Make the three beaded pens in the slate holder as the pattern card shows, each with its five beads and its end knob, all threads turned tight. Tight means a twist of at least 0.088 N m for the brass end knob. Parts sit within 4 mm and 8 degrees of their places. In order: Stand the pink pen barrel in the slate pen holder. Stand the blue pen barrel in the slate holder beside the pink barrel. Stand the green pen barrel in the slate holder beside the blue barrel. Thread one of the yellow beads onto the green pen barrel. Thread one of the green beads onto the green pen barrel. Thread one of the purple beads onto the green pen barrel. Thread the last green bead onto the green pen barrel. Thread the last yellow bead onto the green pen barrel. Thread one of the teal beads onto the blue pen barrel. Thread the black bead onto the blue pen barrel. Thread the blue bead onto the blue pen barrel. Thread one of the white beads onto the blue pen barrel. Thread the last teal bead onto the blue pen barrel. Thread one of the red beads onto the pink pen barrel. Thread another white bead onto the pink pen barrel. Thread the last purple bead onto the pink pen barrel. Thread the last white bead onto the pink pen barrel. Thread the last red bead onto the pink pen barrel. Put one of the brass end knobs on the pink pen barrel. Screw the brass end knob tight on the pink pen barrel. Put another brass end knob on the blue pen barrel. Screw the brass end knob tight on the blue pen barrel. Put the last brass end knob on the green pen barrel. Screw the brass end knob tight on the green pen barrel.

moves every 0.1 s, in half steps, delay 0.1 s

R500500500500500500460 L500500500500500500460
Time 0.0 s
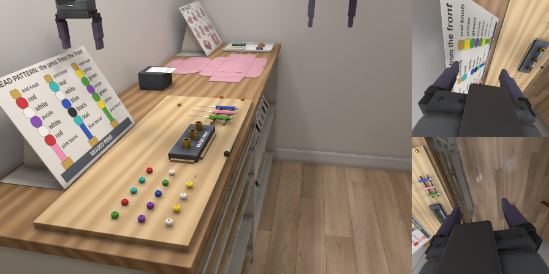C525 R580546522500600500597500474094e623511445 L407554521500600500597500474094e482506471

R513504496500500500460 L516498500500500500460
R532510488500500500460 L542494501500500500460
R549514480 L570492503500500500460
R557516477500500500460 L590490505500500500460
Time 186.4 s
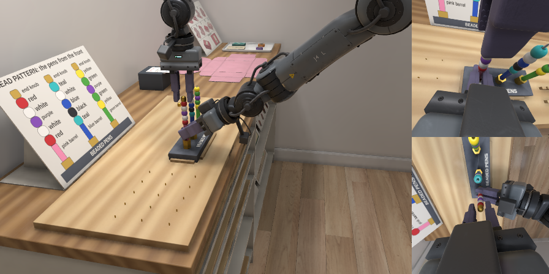C525 R478582481500600500600500503024e483466539 L476605482421553531536500593010e573518422

R500500500500396500500e500500500
R502500500500396500500e498496498
R502500500500420500500e500500500
R500500500500462500500
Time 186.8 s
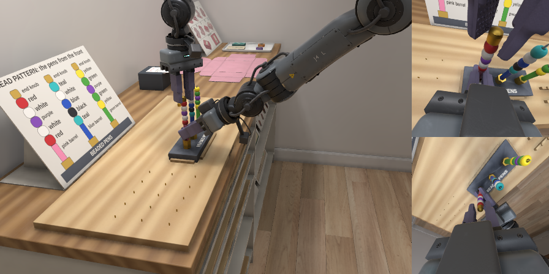C525 R479581481500600500573500569024e483466539 L476605482421553531536500593010e573518422

hold
hold
R500500500500502500485
hold
hold
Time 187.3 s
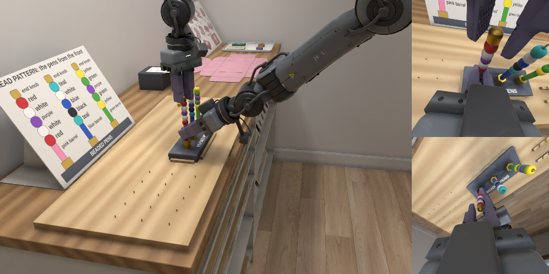C525 R478582481500600500570500571024e483466539 L476605482421553531536500593010e573518422

hold
hold
hold
R500500500500524500500
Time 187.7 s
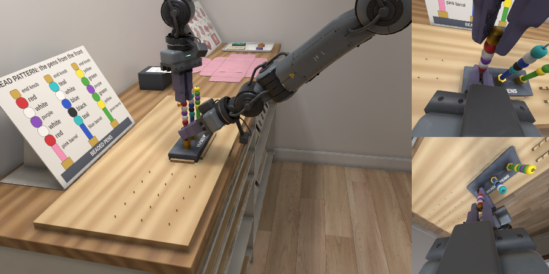C525 R478582481500600500570500571013e483466539 L476605482421553531536500593010e573518422

R500500500500566500496
R500500500500594500500
R500500500500602500500
R500500500500604500500
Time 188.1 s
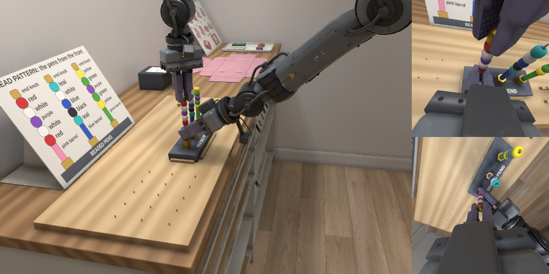C525 R478582481500600500597500525012e486472543 L476605482421553531536500593010e573518422

R500500500500604500500
R500500500498604500500
R500500500498604500500
R500500500500604500500
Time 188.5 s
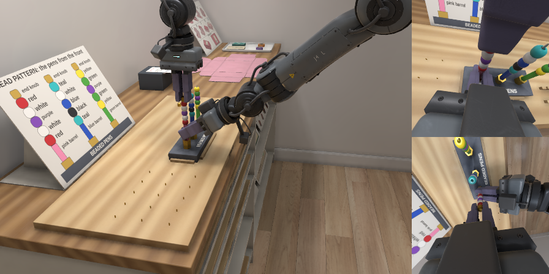C525 R478582481500600500585500447012e490480547 L476605482421553531536500593010e573518422

R500500498500602500500
R500500500500604500500
R500500500500604500500
R500500500500604500500e510518501
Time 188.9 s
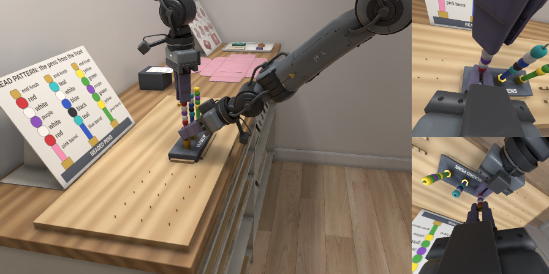C525 R478582481500600500521500402012e495488548 L476605482421553531536500593010e573518422

R500500500500604500500e500502500
R500500500500604500500e500500500
R500500498500604500500e498498498
R500500498500604500500e502502500
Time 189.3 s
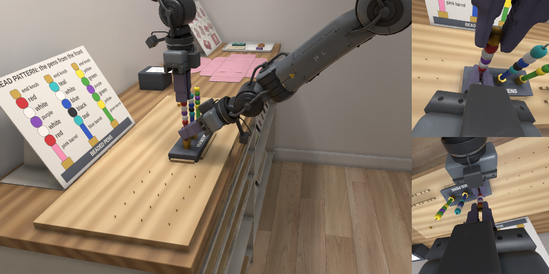C525 R478582482500600500444500417012e495488548 L476605482421553531536500593010e573518422

R500500500500604500500e502502500
R502500500500604500500e500500502
R500500500500602500504e502502502
R500500500500604500500e500498500
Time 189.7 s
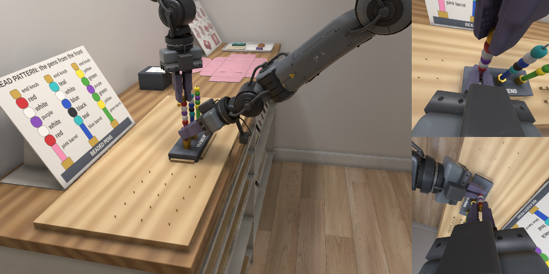C525 R479582481500600500402500482012e495489548 L476605482421553531536500593010e573518422

R500500500500604500500e502502502
R500500498500604500500e500500502
R500500500500604500500e500500502
R500500500500604500500e502502502
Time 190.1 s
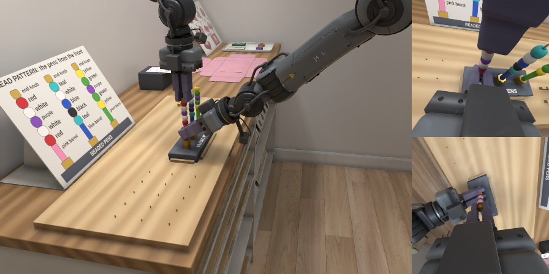C525 R479582481501600500419500559012e495489548 L476605482421553531536500593010e573518422

R500500500500604500500e500500502
R500500500500604500500e504504501
R500500500500604500500
R500500500500580502500
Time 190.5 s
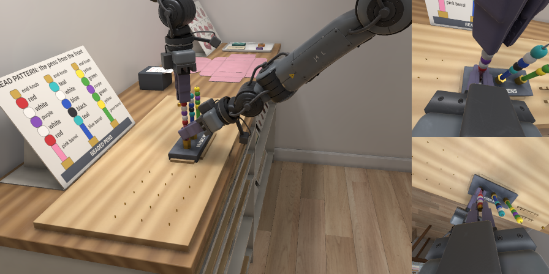C525 R478582481501600500487500599012e497491549 L476605482421553531536500593010e573518422

R500500500500536502500
R500500500500508500500
hold
hold
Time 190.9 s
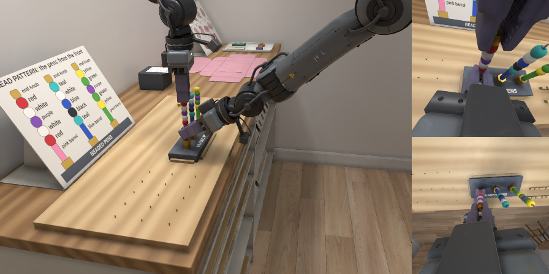C525 R479582481500600500513500599012e498492549 L476605482421553531536500593010e573518422

R500500500500500500511
hold
hold
hold
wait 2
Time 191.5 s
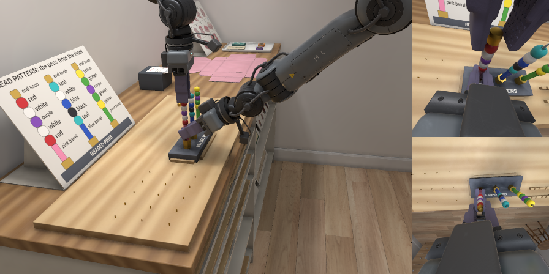C525 R478582481500600500513500599023e498492549 L476605482421553531536500593010e573518422

R500500498500476500500
R500500498500432500500
R500500500500404500500e476470497
R500500502500398500500
